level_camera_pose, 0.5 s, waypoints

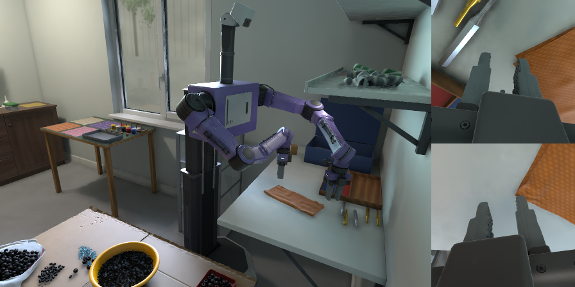R 348 595 1230, 0 100 -4, -19 -4 -98, 30. L 527 594 1012, -4 100 0, -100 -4 -5, 30. Base. Camera 651, 1 33 94, 100 -2 0
R587649557500600496481496402030 L632648503496600500400496495030 B500500500

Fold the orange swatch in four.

R583644551500600498475498403030 L630645505497600500400497498034
